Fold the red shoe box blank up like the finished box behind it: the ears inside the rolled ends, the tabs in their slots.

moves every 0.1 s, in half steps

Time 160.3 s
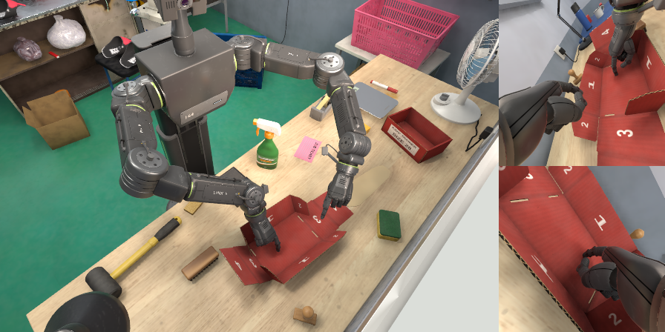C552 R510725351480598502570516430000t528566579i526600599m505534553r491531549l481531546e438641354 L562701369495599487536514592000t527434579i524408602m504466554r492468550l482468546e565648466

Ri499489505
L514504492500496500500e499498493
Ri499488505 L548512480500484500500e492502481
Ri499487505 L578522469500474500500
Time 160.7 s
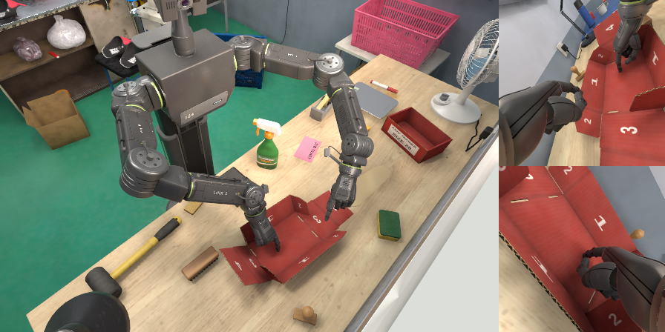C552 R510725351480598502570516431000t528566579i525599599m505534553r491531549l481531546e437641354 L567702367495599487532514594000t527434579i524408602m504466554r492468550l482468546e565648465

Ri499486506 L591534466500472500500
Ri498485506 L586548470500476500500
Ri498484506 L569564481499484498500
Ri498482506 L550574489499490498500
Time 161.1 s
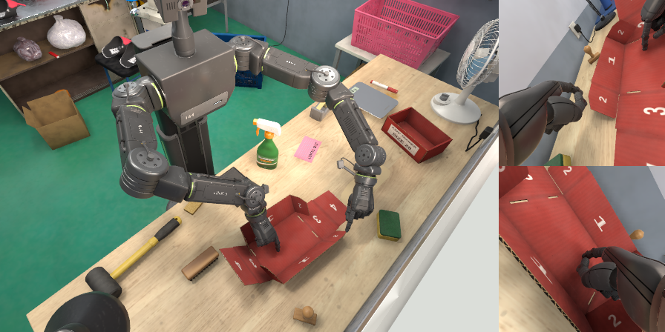C552 R510725351480598502570516431000t528566579i525598600m505534553r491531549l481531546e437641354 L580710363496599486520514597000t527434579i524408602m504466554r492468550l482468546e561654458

Ri498482506 L528582493
Ri498481506 L507584492
Ri498480506 L485582491
Ri498479506 L473568501500500497500
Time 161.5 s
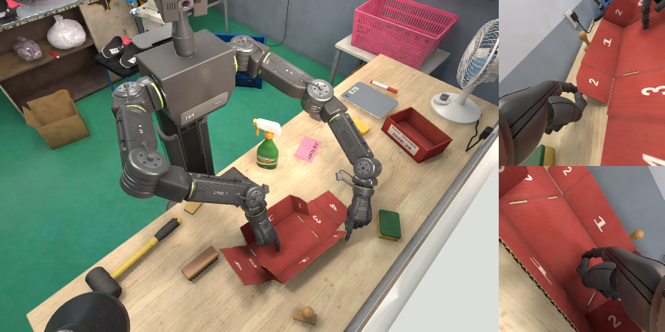C552 R510725351480598502570516431000t528566579i525597600m505534553r491531549l481531546e437641354 L582724361497599486518514597000t527434579i524408602m504466554r492468550l482468546e557664453

L470536529500506497500e523504538
Ri497478506 L465506556502512499500e543480570
Ri497478505 L451488564503518500500t500501501e545466579
Ri498477505 L442466549502518499500i502503501
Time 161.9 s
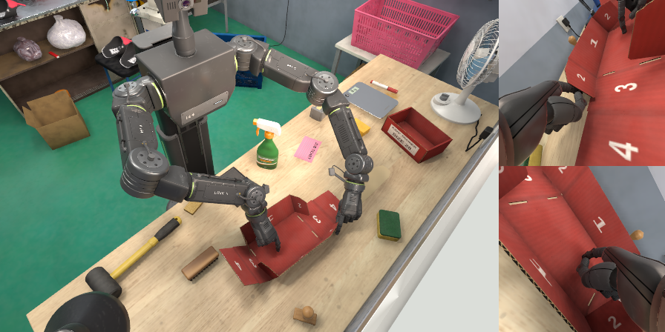C552 R511725351480598502570516430000t528566579i524596600m505534553r491531549l481531546e437641354 L576725369497599486524515596000t527434579i524408602m504466554r492468550l482468546e562663462

Ri498476505 L427460524502520499500
Ri498475505 L421466497501520502500i501501500
L422476470501520502500
L434488445501520502500
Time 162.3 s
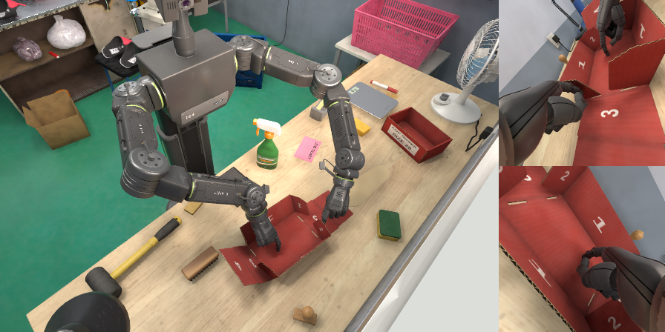C552 R511725350480598502570516430000t528566579i525596600m505534553r491531549l481531546e438641354 L565720369496599487533514593000t527435580i524410603m504466554r492468550l482468546e564657465

L448504429501518502500
L462514430500516500500i501498499
Ri497475506 L477514455
Ri497474506 L488498484i500498499
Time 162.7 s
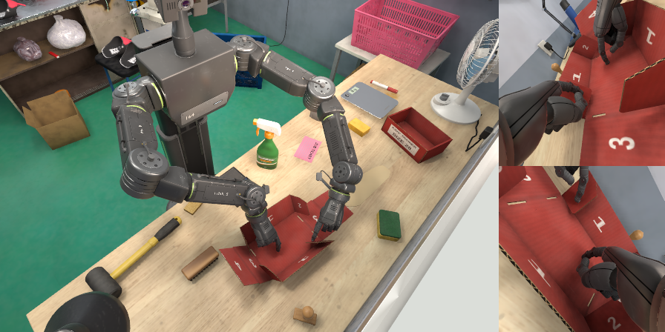C552 R511725350480598502570516430000t528566579i525596600m505534553r491531549l481531546e438640354 L558721358494599488542514589000t527435580i525409602m504466554r492468550l482468546e558662454

L492470516500498500500e516470518
Ri496473506 L494444541500496500500
Ri496472506 L498430558500492500500i499498500
Ri496471506 L503428574500488500500i499499500
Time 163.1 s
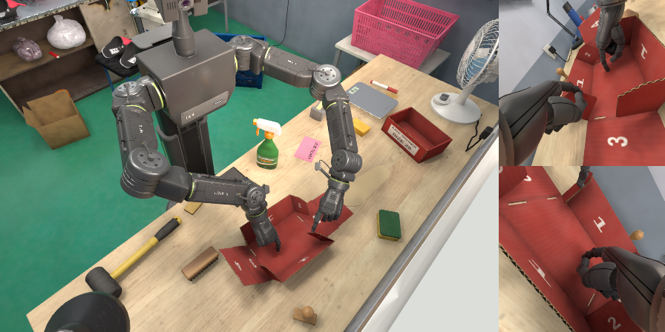C552 R511725350480598502570516430000t528566579i524596600m505534553r491531549l481531546e438640354 L557713365495599487540514591000t527435580i524407602m504466554r492468550l482468546e562655460

L515434593498482501500
Ri496470506 L529446604498478501500
Ri496469506 L545468615500476503500e527460624
L558492618500480503500e518480616
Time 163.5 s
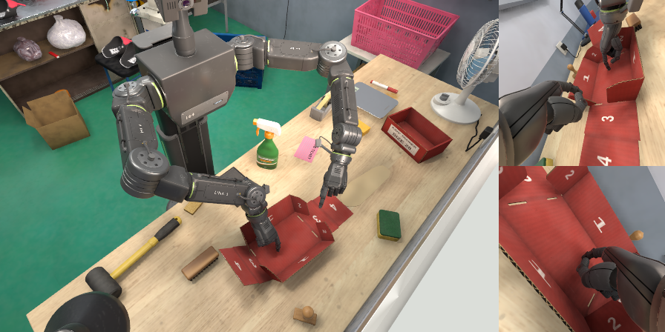C552 R511725350480598502570516430000t528566579i524595601m505534553r491531549l481531546e438640354 L563704383496599485528516595000t527435580i524407602m504466554r492468550l482468546e569645479

L567516613500484503500
Ri497469505 L572534606501488502500
Ri497468505 L572546601501490502500
L568556589503492500500
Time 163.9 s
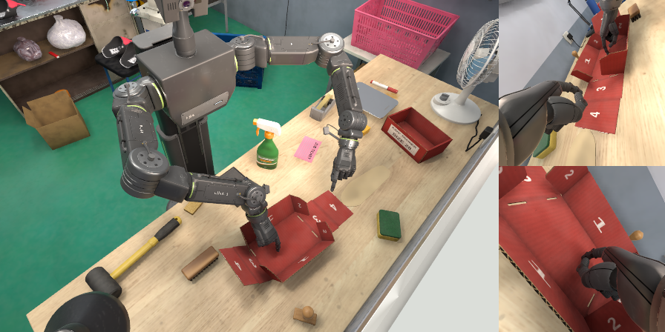C552 R511725350480598502570516430000t528566579i524595601m505534553r491531549l481531546e437641354 L576710401496599484521516596000t527435580i524407602m504466554r492468550l482468546e570647497

L556568573502494499500
L542578553502496499500
L526584533e497538502
L515578516e498534488
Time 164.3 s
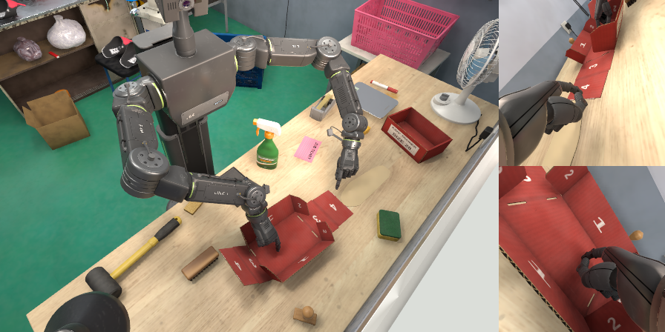C552 R511725350480598502570516430000t528566579i524595601m505534553r491531549l481531546e437641354 L583723410497599484519516597000t527435580i524407602m504466554r492468550l482468546e569654504

L505552506
hold
hold
hold
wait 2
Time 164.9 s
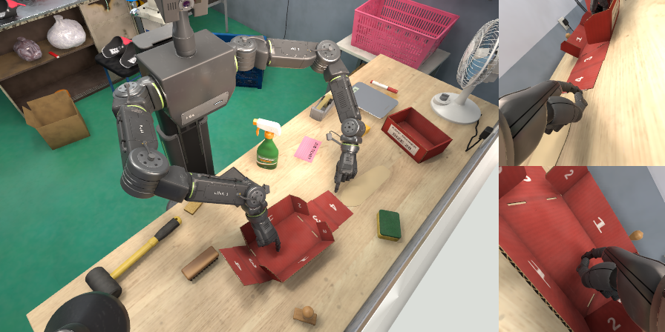C552 R511725350480598502570516430000t528566579i524595601m505534553r491531549l481531546e437641354 L584728411497599485519516597000t527435580i524407602m504466554r492468550l482468546e569657502

hold
L498496497
L496494498
hold
L496498498
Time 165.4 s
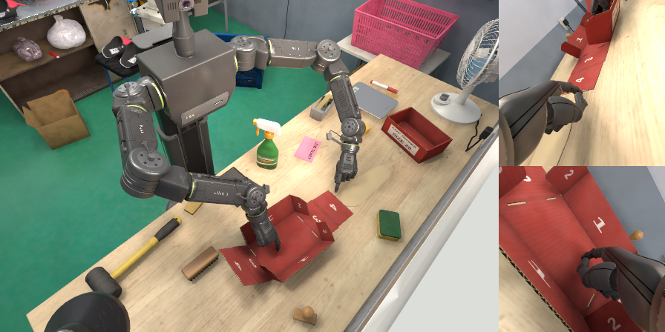C552 R511725350480598502570516430000t528566579i524595601m505534553r491531549l481531546e437641354 L584728410497599485519516597000t527435580i524407602m504466554r492468550l482468546e569657502

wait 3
R488524504 L496504498500498500500
R492524503 L493510498
R495524504i497468504 L493514498
R498526504 L495516497
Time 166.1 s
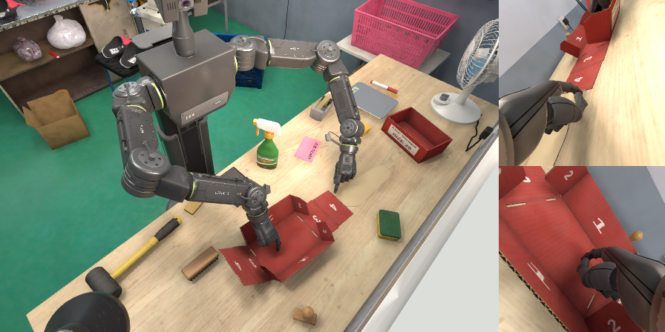C552 R512725350480598502570515430000t528566579i523592602m505534553r491531549l481531546e438641355 L583729410497599484518516597000t527435580i524407602m504466554r492468550l482468546e569657502

L490512490
L483508488
Ri500472503 L483504488
Ri500473503 Li502500500
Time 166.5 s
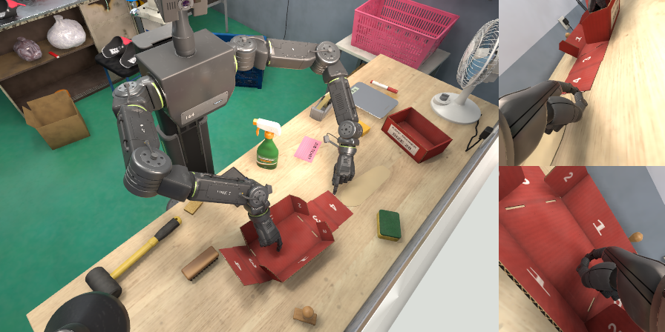C552 R513725350480598501570515430000t528566579i521590603m505534553r491531549l481531546e439641355 L582730409497599484517517597000t527435580i521410602m504466554r492468550l482468546e569658501

Ri501474503 L491502492
L492500493
R487526506i501475504 L492498493i504497499
Ri502475504 L493496495
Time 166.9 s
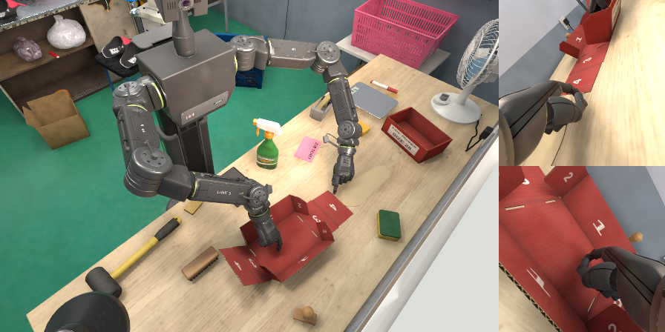C552 R513725350480598501570515430000t528566579i521589603m505534553r491531549l481531546e439641355 L581730409497599484517517597000t527435580i521412603m504466554r492468550l482468546e569657501

Ri502476504 L492492496i505495499
L493490498i505494498
Li506493498
Ri503476503 Li507490496
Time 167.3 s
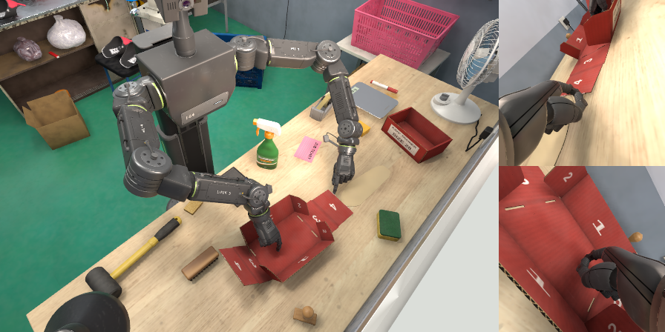C552 R513725350480598501569515430000t528566579i521589603m505534553r491531549l481531546e439641355 L581729409497599484517516597000t527435580i521413604m504466554r492468550l482468546e569657501

Ri503477503 L493498495i507492497
Li507492497
Ri504477503 Li508491496
Ri504478503
L492496496i508490496
Ri504479503 L490490497i508488495
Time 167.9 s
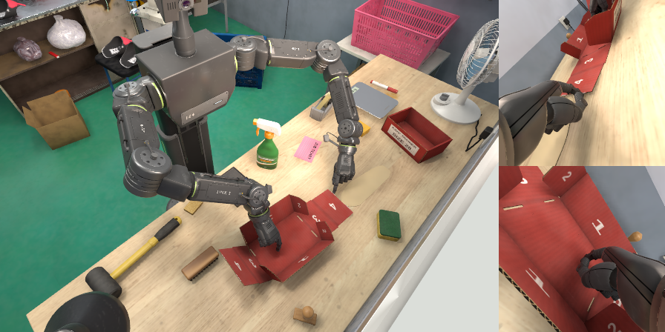C552 R512725350480598501569515429000t528566579i522589603m505534553r491531549l481531546e439641355 L581728409497599484517516597000t527435580i523413604m504466554r492468550l482468546e569656501

Ri505479503 L488484497i509488495
Ri505480503 L488480494
L489478493i509488494
Ri505481503 L489478493i509487494
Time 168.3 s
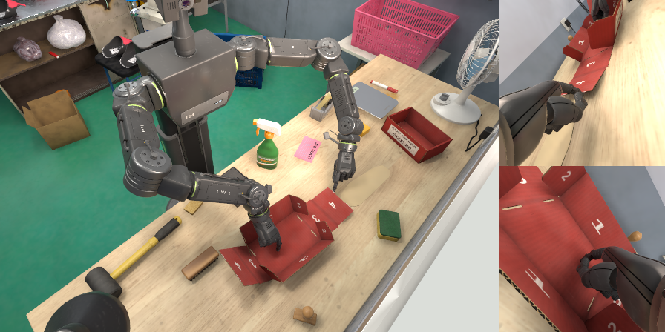C552 R512725350480598501569515429000t528566579i522589603m505534553r491531549l481531546e439641355 L581725409497599484516516597000t527435580i523412604m504466554r492468550l482468546e569655502

Ri506481502 L488478492i509487493
Ri506482502 L487476490
Ri506483502 L487476490i506491494e502478496
L491472492i503493495e502478496
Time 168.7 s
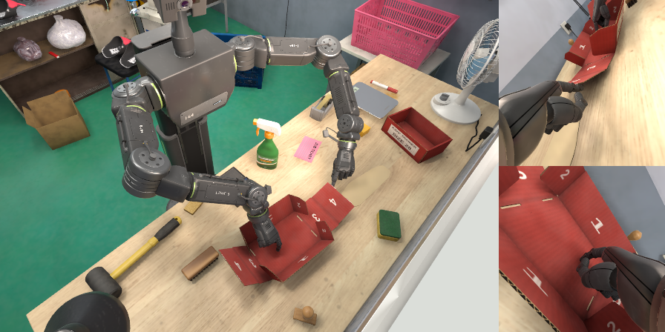C552 R512725350480598502569515429000t528566579i525589602m505534553r491531549l481531546e439641355 L579720408497599484518516597000t527435580i532401599m504466554r492468550l482468546e569653502

Ri504484503 L493476495i501496497e502482496
Li501498497e500492500
Ri504485503 Li500498497
Li499499498
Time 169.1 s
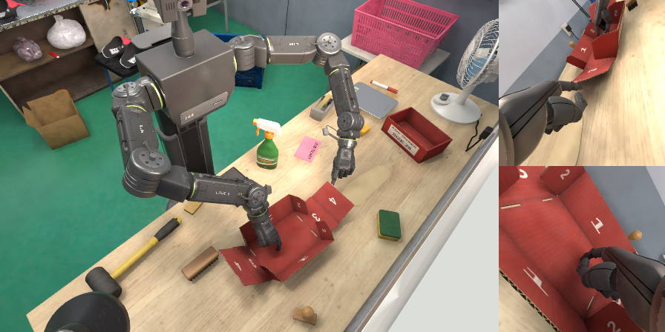C552 R512725350480598502569515429000t528566579i525590602m505534553r491531549l481531546e439641355 L578718407497599484518516597000t527435580i532400598m504466554r492468550l482468546e570650502

L499500498500498500500i498500498
Ri504486504 Li497499497
Li496499498
Li496500500
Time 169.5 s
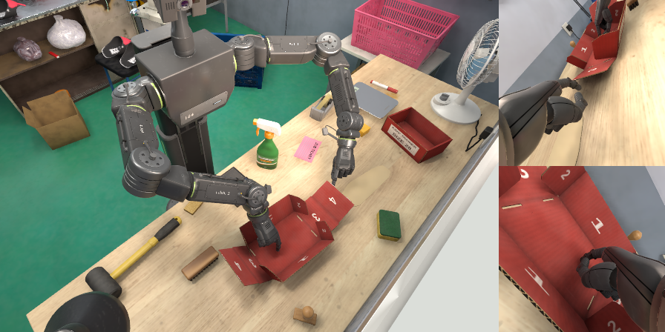C552 R512725350480598502569515429000t528566579i524590603m505534553r491531549l481531546e439641355 L578718407497599484517516597000t527435580i528400596m504466554r492468550l482468546e570650503

Li497502501
L502500496500502500500i496503502
L503490485500510500500i497503502
L501476469500518500500i498502502
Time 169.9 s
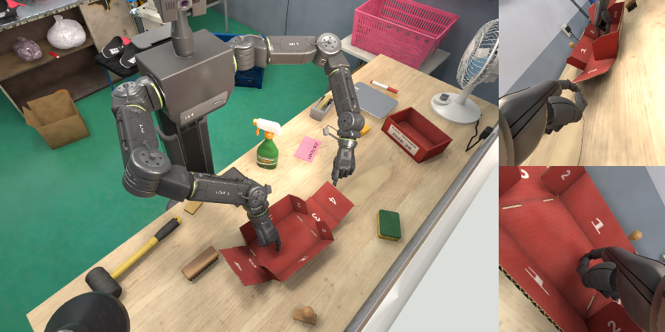C552 R512725350480598502569515429000t528566579i524590603m505534553r491531549l481531546e439641355 L578717406497599484520516597000t527435580i523404598m504466554r492468550l482468546e570650502

Ri505486503 L494456451500524500500i499502502
L486440437500526500500i500502502
Ri505487502 L474428429500526500500
L463426422500524500500i501502501
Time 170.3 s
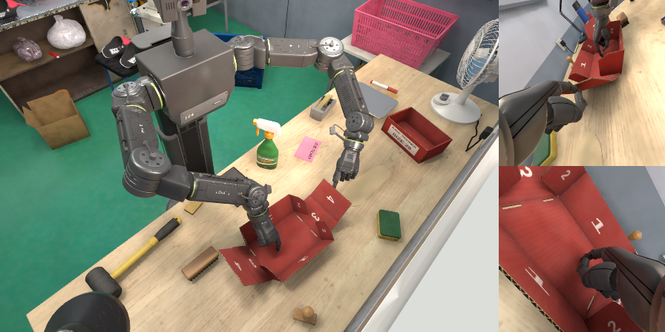C552 R512725350480598502569515429000t528566579i524590603m505534553r491531549l481531546e439641355 L576708397495599485533516593000t527435580i523407601m504466554r492468550l482468546e570650493

L445438418500518500500i501502501e496474427
Ri505489502 L432456421500512500500i500502502e494474431
L432496434i500502502e493490439
L441536448e491510446
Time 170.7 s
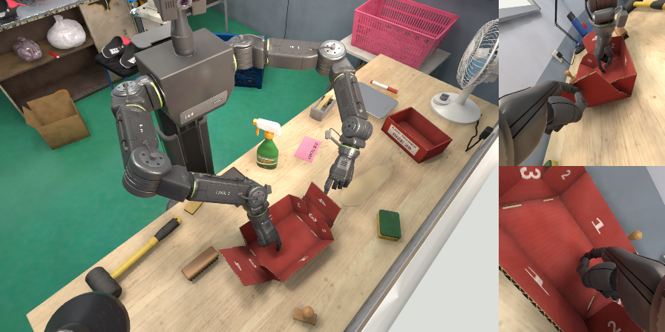C552 R512725350480598502569515429000t528566579i524590602m505534553r491531549l481531546e439641355 L566700384494599486541515590000t527435580i523409603m504466554r492468550l482468546e569646482

L457568465i501499500e493524459
L470578475i501499500
L467568475
L460550468i501499500
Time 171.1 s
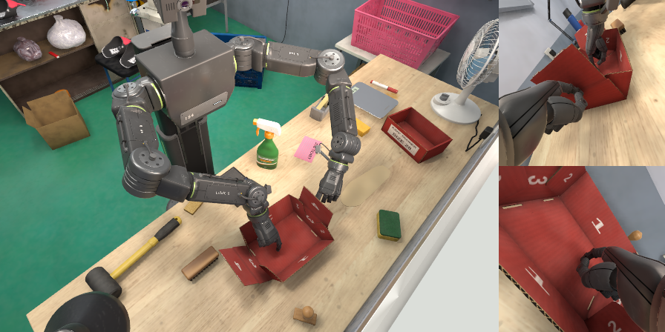C552 R512725350480598502569515429000t528566579i524590602m505534553r491531549l481531546e439641355 L558712378494599486541516590000t527435580i524410603m504466554r492468550l482468546e568650475

L449536461
L446528458
Ri505489503 L460518468i501497499
L478510482i501497498
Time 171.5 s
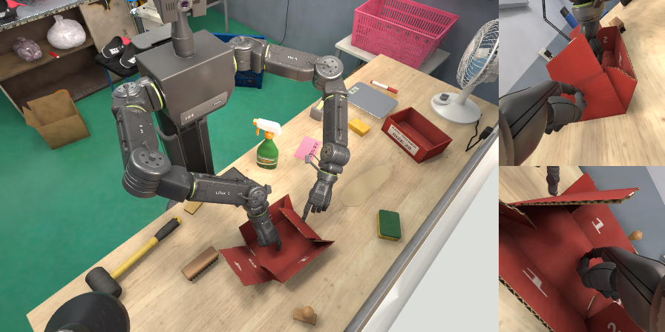C552 R512725350480598502569515429000t528566579i524590602m505534553r491531549l481531546e439641355 L551717373494599486541516590000t527435580i524411604m504466554r492468550l482468546e566652468

hold
Ri505490503
Li501496498
Ri506491503 Li501495497
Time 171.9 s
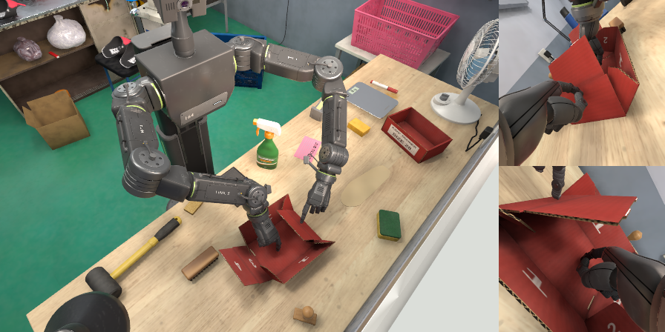C552 R512725350480598502569515429000t528566579i524591602m505534553r491531549l481531546e439641355 L549717372494599485541516590000t527435580i524410603m504466554r492468550l482468546e566652467

L509492505i501495497
Ri506492502 L525476516e507484522
Ri506492502 L538456526i501495498e512472534
Ri506491502 L544440529503498500500i501495498
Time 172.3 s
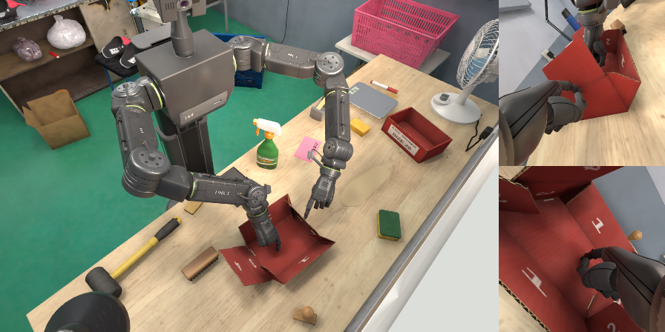C552 R511725350480598502569515429000t528566579i524591603m505534553r491531549l481531546e439641355 L553712375494599485541516590000t527435580i525405600m504466554r492468550l482468546e567650470

Ri506492502 L539424530503494500500
L532408528504488499500i501499500
Ri506493502 L525400519507480499500i500503502
L519404505512470498500i499505503e492414509
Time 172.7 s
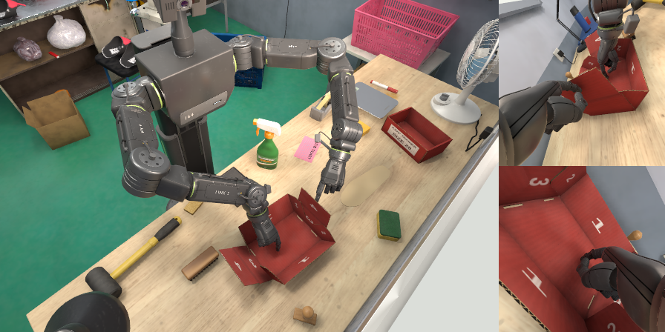C552 R511725350480598502569515429000t528566579i524592603m505534553r491531549l481531546e439641355 L559696380495599488533513593000t527435580i525404600m504466554r492468550l482468546e568641477

R497520505 L511420488516464498500
R495510504i506493501 L507440477518458496500
R495500504i506493501 L502460468518456496500
R497490505 L496474463517456499500
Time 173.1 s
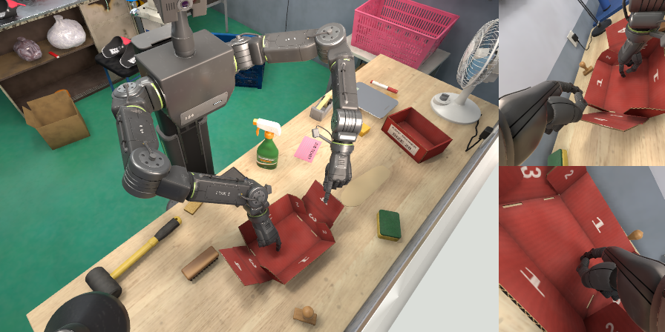C552 R511724350478598503569518430000t528566579i527591602m505534553r491531549l481531546e439641355 L560687376499600497509503600000t527435580i524407602m504466554r492468550l482468546e564627473

R495464507 L483482462517456499500e464456439
R492428506504496502500i504494501 L473488463516454500500e463466437
R487396506502492496500i498502500 L463494460514454499500e464482432
R480386503500488490500i495506499 L456498458513454500500
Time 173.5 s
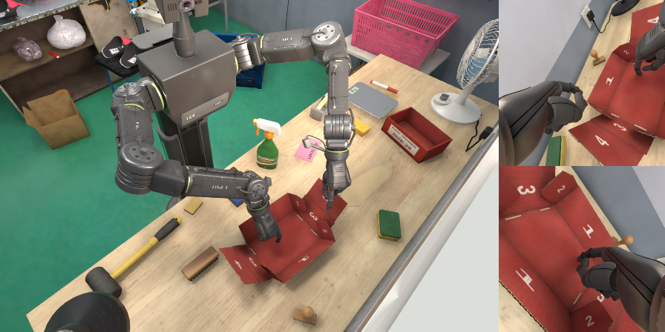C552 R510712351478597504571519432000t528566579i529587603m505534553r491531549l481531546e435635355 L556685369498600506483493598000t527435580i524407602m504466554r492468550l482468546e558620463

R471394502499482486500i494507499e431446493 L451504455511454501500
R461410503498476481500i496504499 L447506453511454501500
R453428504497470477500 L446508451511454504500
R448444505496468475500 L446510454511454504500e450520425
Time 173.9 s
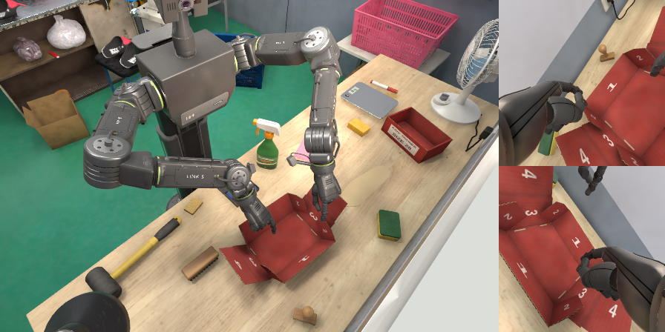C552 R504698351489599500582509443000t528566579i524592602m505534553r491531549l481531546e421627353 L547686361493599513457486589000t527435580i524407602m504466554r492468550l482468546e550617451

R447456507496468475500 L453508463510462503500e463530440
R447464507496468475500 L471504480
R448468508496468475500
R448470508496466475500
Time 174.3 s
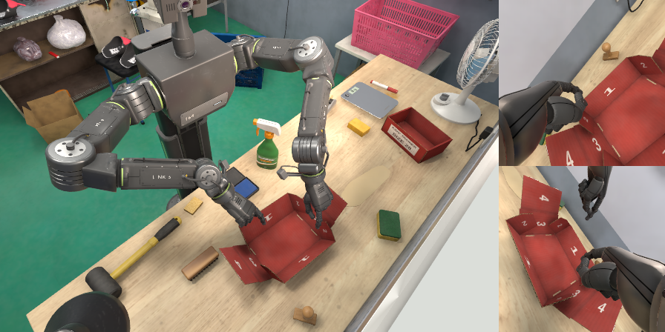C552 R496691351505600496591494459000t528566579i524592602m505534553r491531549l481531546e402628353 L542687357490598515446482582000t527435580i524407602m504466554r492468550l482468546e545621443

R458476508497472480500
R474486506497484487500 L500500503
hold
hold
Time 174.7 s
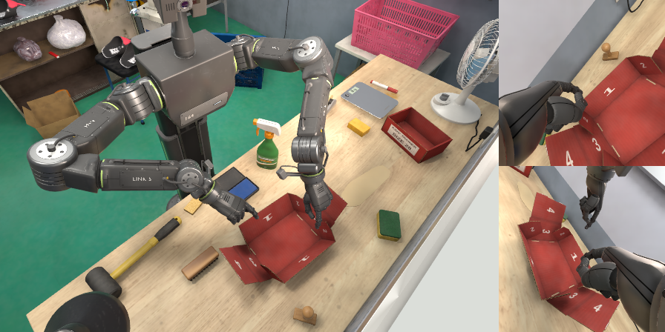C552 R491689352513599496594486468000t528566579i524592602m505534553r491531549l481531546e391631354 L542687357490598515446482582000t527435580i524407602m504466554r492468550l482468546e545621443

hold
hold
hold
hold
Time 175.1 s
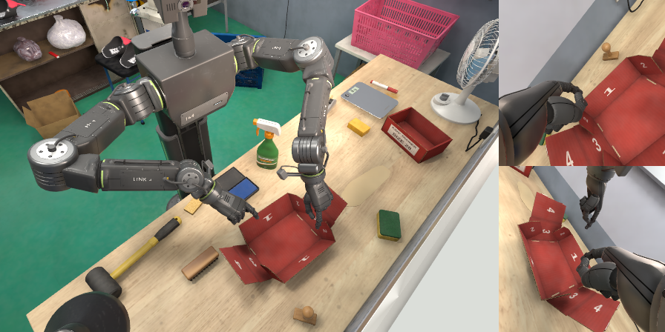C552 R492689352513599496594487468000t528566579i524592602m505534553r491531549l481531546e391631354 L542687357490598515446482582000t527435580i524407602m504466554r492468550l482468546e545621443

R498498504 L499500506
R499496506 L502500509
hold
hold
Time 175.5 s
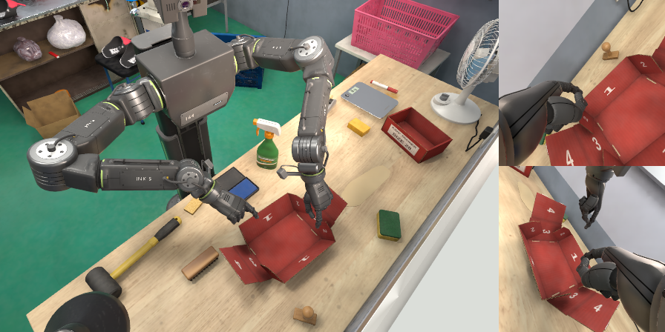C552 R491689352513599496594487468000t528566579i524592602m505534553r491531549l481531546e391631354 L543687357491598515446482582000t527435580i524407602m504466554r492468550l482468546e545621444

R501498504
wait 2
Lt500501502i500499499
Lt500517517i498495497m500499512r500501505l500501501
Lt497552527i496488493m500483534r499496527l501502512
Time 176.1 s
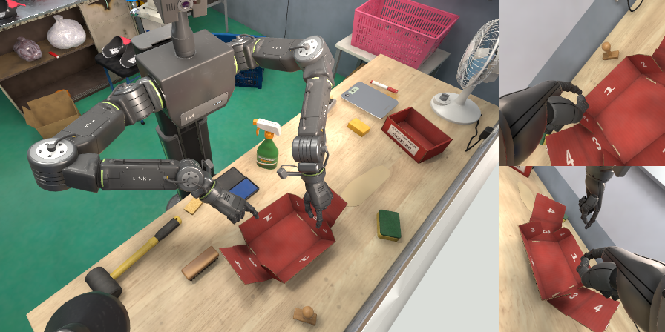C552 R492689352513599496594487468000t528566579i524592602m505534553r491531549l481531546e391631354 L543687357490598515446482582000t528443590i523404600m504467561r492469553l482469547e545621444

Lt489581514i495486490m499449541r497465546l498486537
Lt486577495i495488491m499428524r497429535l494449538
Lt491550484i497493494r499427511l490427513
Lt495523486l494443492
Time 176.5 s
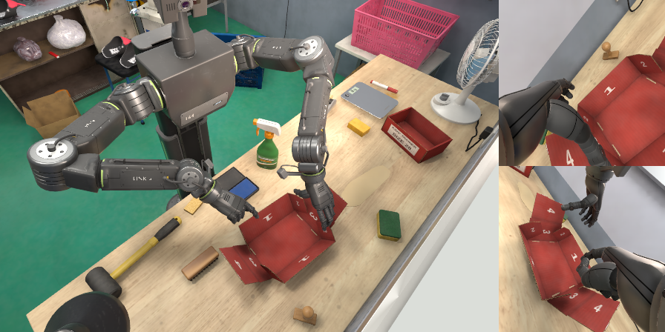C552 R492689352513599496594487468000t528566579i524592602m505534553r491531549l481531546e391631354 L543687357490598515446482582080t515526594i518391590m503397595r489400594l474412584e545621444

Lm500488495l498471482
Lt498503497r500494496
Lt500502499r500497498l501495494
Lt500501499m500499499
